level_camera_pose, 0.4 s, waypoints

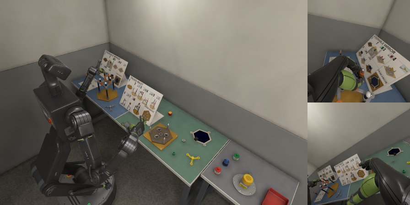R -95 764 769, -48 31 82, 86 0 51, 96, tips 15 -12 123, 21 106 124, 4 106 125, -13 107 122, -28 104 102. L -449 893 1559, 52 65 55, 73 0 -69, 6, tips 15 -36 125, 24 -57 125, 6 -58 125, -10 -42 57, -21 -41 52. Base. Camera 1141, 3 63 78, 100 -4 0
R476691442452531582586500551096t500500500i500500500m500500500r500500500l500500500 L388723640552565555573500431006t500500500i500500500m500500500r500500500l500500500 B500500500

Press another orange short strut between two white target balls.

L388724640550567554573501431000t501492498i499504498m500503499l501501501
